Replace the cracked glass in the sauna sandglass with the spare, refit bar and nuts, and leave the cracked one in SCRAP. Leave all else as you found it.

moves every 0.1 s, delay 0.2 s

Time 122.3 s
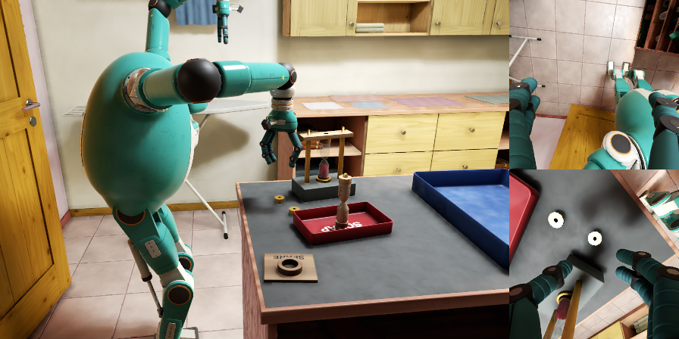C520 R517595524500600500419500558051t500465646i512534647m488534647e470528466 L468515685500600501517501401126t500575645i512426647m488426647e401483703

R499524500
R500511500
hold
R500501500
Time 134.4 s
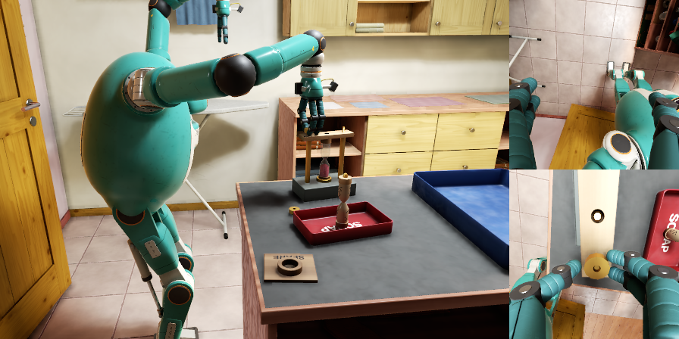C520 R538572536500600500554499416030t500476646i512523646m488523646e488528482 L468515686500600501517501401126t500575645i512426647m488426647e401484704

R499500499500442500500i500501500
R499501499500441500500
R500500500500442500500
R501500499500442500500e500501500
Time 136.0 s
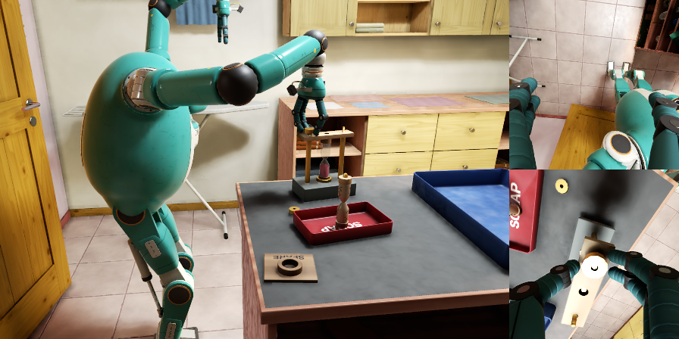C520 R539572535499600501424499565033t500474646i512524646m488524646e490533482 L468515685500600501517501401126t500575645i512426647m488426647e401483703

R500500501500446500500
R500500501500465500500
hold
R500500500499498500500
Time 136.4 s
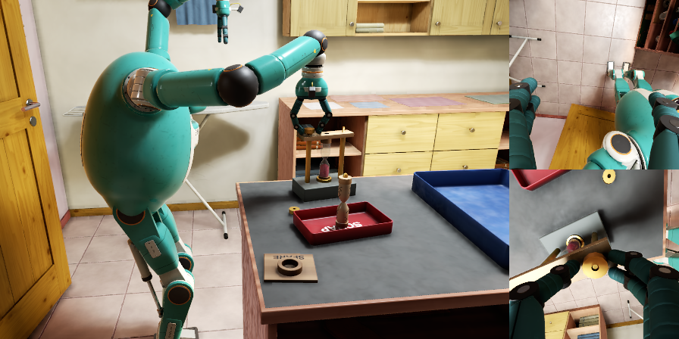C520 R539572536499600500400499491033t500474646i512524646m488524646e490534483 L468515685500600501517501401126t500575645i512426647m488426647e401483703

hold
R500500500500500500500
Rt500505500i500496500m500497500
R500500499500501500500m500496500
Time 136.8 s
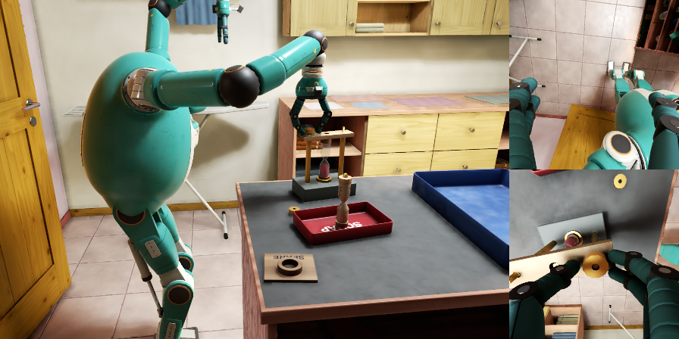C520 R539572536500600500401500486033t500474646i512524646m488524646e490534483 L468515685500600501517501401126t500575645i512426647m488426647e401483703

R500501499500504500500t500505500i500496500
R501501499500513500500t500504500i500496500m500496500
R501500500500524500500i500496500m500496500
R500500500500534500500t500505498i500497499m500498499
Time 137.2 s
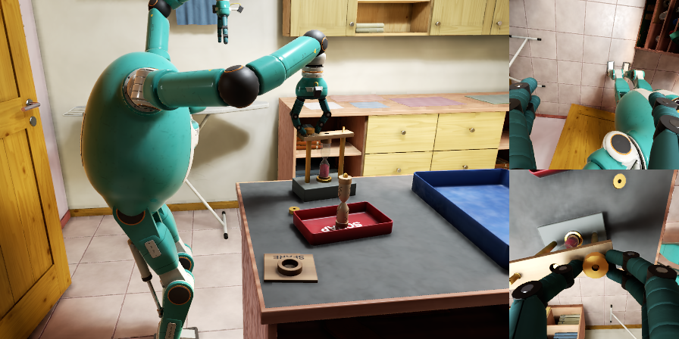C520 R539572536500600500400500491024t500479646i512521646m488521646e490534483 L468515685500600501517501401126t500575645i512426647m488426647e401483703

R500500500500541499500t500514494i500489496m500491497
R500500500500544499500t500518492i500486495m500489496
R500500500500545500500t500513495i500490497m500493498
R500500500501545500500i500490497m500493498
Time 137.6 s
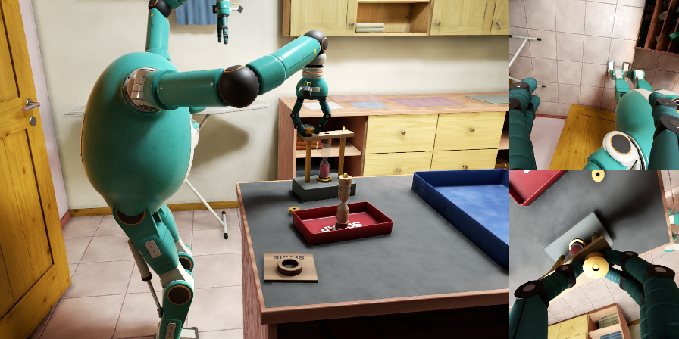C520 R539572535500600500406500534021t500481645i512520646m488519646e490533483 L468515685500600501517501401126t500575645i512426647m488426647e401483703

R500500500500545500500
R500500500500545500500t500512496
R500500501500545500500m500494498
R500500501500545500500m500493498
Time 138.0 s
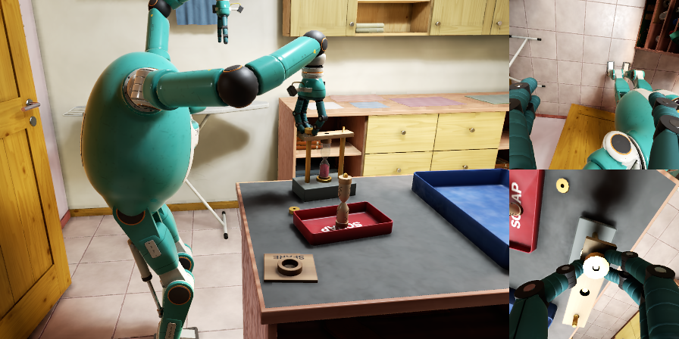C520 R539572535500600500454500589020t500482645i512520646m488518646e490533482 L468515685500600501517501401126t500575645i512426647m488426647e401483703

R500500500500545500500t500514494i500488496m500492497
R500500500500545499500t500515494m500491497
R500500500500544499500t500516494i500487496
R500499500500544500500
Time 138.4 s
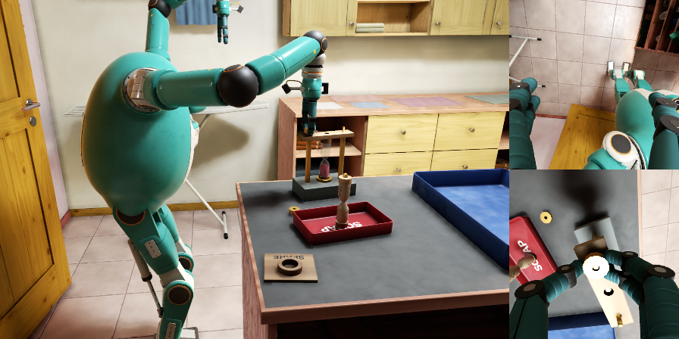C520 R539572535500600500511500599020t500482645i512520646m488518646e490533482 L468515685500600501517501401126t500575645i512426647m488426647e401483703

R500499500501545500500t500515494
R500500500501546500500
R500500500500545500500
R500500500500545500500
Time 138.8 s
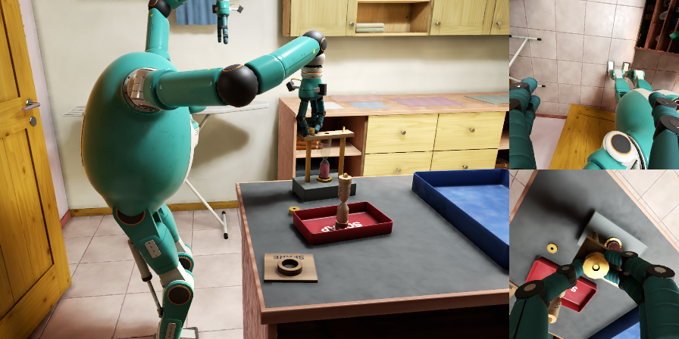C520 R538572535500600500569500572019t500482645i512520646m488518646e489533482 L468515685500600501517501401126t500575645i512426647m488426647e401483703

R501500500500545500500t500512495i500489496m500493498
R501500500500545500500t500514495i500488496
R500500501500545500500
R500500501500545500500t500513495i500490497m500494498
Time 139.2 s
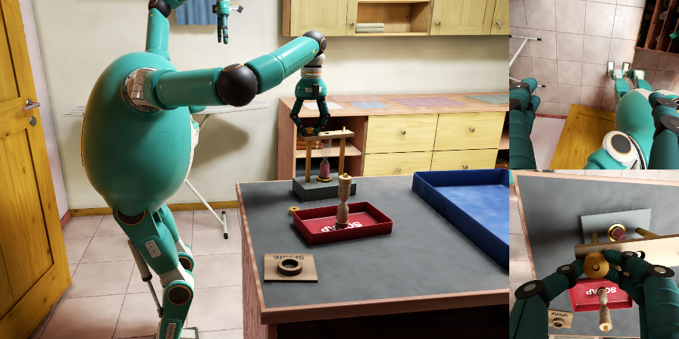C520 R538572535500600500600500506020t500482645i512520646m488518646e489533482 L468515686500600501517501401126t500575645i512426647m488426647e401483703

R500500500500545500500t500511496i500491497m500495498
R500500500500545500500t500509497i500492498m500496499
R500500500500545500500
R500500500499545500500
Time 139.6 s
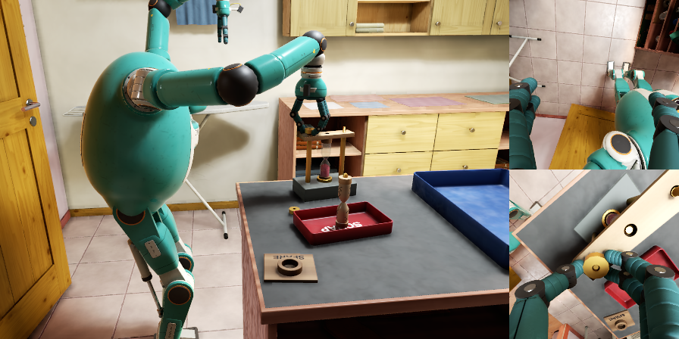C520 R538572536500600500582500443020t500482645i512520646m488518646e489532482 L468515686500600501517501401126t500575645i512426647m488426647e401483703

R500500500499545500500
R500500500500545500500
R500500500500545500500
R500500499500544500500
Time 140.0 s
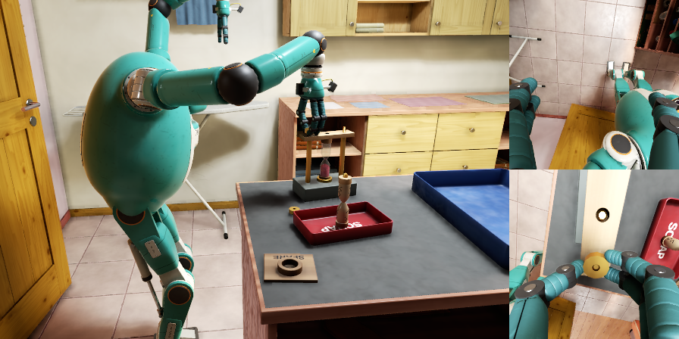C520 R538572536500600499538499407020t500481645i512520647m488518646e490532483 L468515686500600501517501401126t500575645i512426647m488426647e401483703

R500500499500542500500
R500500500500527500500t500511495i500490496m500494498
Rt500513495i500489496m500493498
Rt500512495
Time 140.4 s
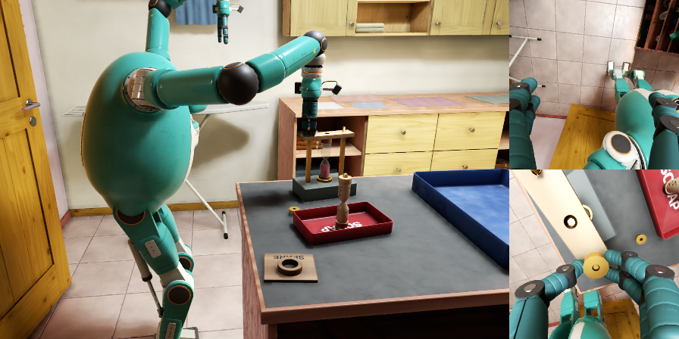C520 R538572536499600500469500405020t500481645i512520647m488518646e490532483 L468515686500600501517501401126t500575645i512426647m488426647e401483703

Rt500509497i500492498m500496499
Rt500507498i500494498m500497499
R500500500500499499500t500502499i500498499m500499499
R500500501500498499500t500499500i500501500m500501500
R500500501500497499500t500498500i500502500m500502500
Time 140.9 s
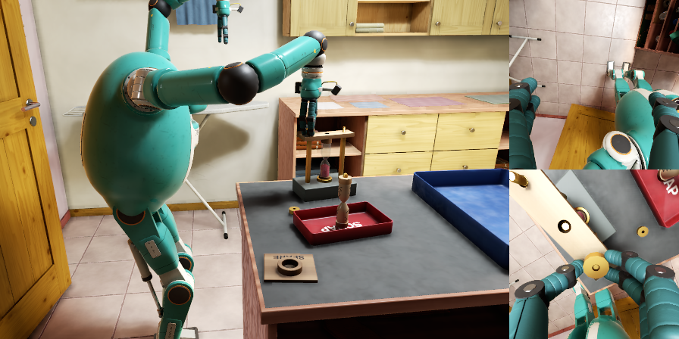C520 R538572536499600500466499406020t500481645i512520646m488518646e490532483 L468515685500600501517501401126t500575645i512426647m488426647e401483703

R500500500500492500500t500497500i500503500m500503500
R500500500500474500500t500496500i500503500m500504500
R500500500500454500500m500503500
R499500500500444500500t500497500i500501500
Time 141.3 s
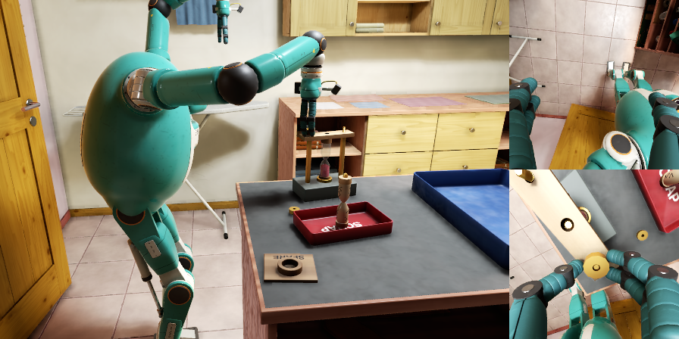C520 R538572536501600500484500401027t500478645i512523646m488521646e490532482 L468515685500600501517501401126t500575645i512426647m488426647e401483703

R499500500500442500500
R499500500500442500500m500501500e500500499
R500500500500442501500t500499500
R500500499500442501500
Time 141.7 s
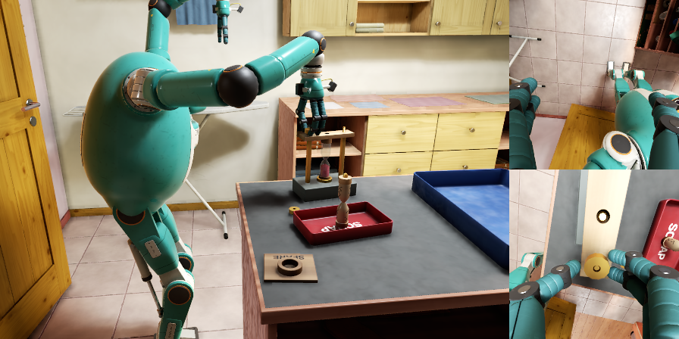C520 R538572536501600500554500416031t500475645i512525647m488523646e490533482 L468515685500600501517501401126t500575645i512426647m488426647e401483703

R500499500500442500500e497494499
R499500499500442500500
R500499499500442500500
R500502499500442500500e500501499
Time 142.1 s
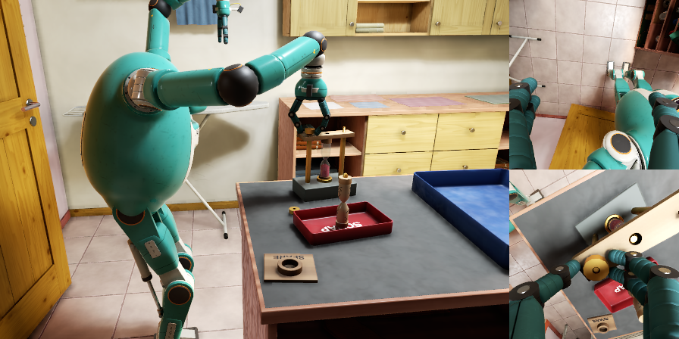C520 R538572536500600500599500486032t500475645i512524646m488524646e490533482 L468515685500600501517501401126t500575645i512426647m488426647e401484704

R501500499500441500500
R501500499500441500500
R501500499500442500500
R501500500500442500500
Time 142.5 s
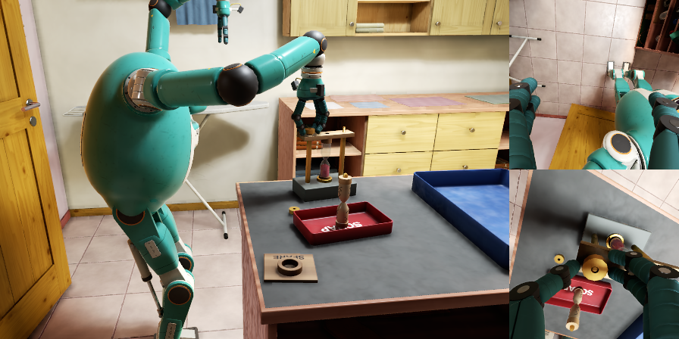C520 R538572535499600500575500566032t500475645i512524646m488524646e489532482 L468515686500600501517501401126t500575645i512426647m488426647e401484704

R501500500500442500500e499493500
R500500500500442500500
R500499500500442500500e499496500
R501500500500442500500
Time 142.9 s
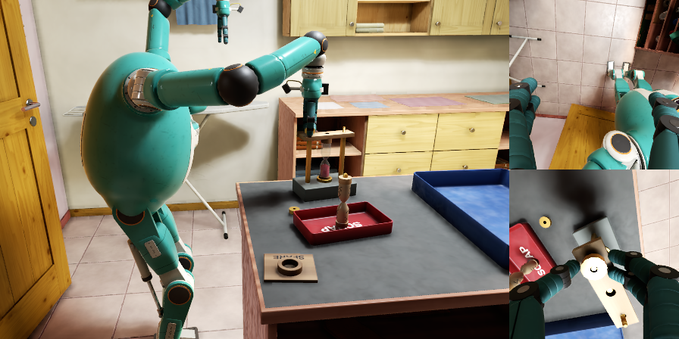C520 R539572535499600500499500600032t500475645i512524646m488524646e490533482 L468515685500600501517501401126t500575645i512426647m488426647e401484704

R501500500500442500500
R501501501500442500500
R501500501500441500500
R500500501500442500500e500500500
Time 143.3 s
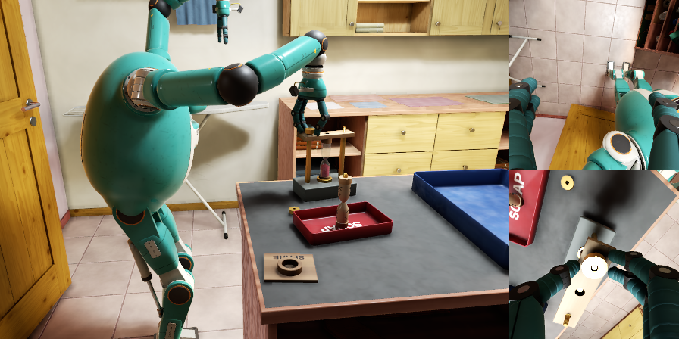C520 R539572535499600500424500565032t500475645i512524646m488524646e490532482 L468515685500600501517501401126t500575645i512426647m488426647e401484703

R499500501500442500500
R500500501500442499500
R500500501500446500500
R500500500500465500500
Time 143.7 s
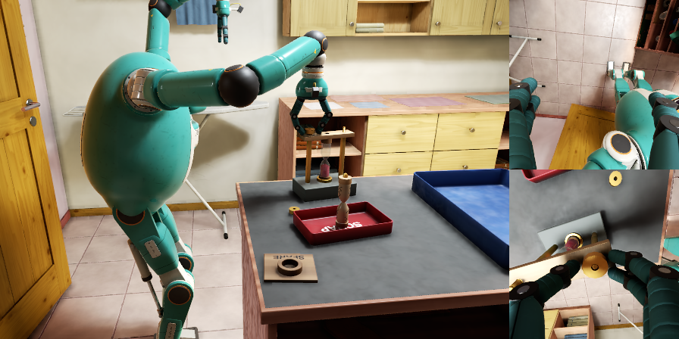C520 R539572536500600500401500485032t500475645i512524646m488524646e490533483 L468515685500600501517501401126t500575645i512426647m488426647e401484703

R500500500500487500500
hold
hold
Rt500505500i500495500m500496500
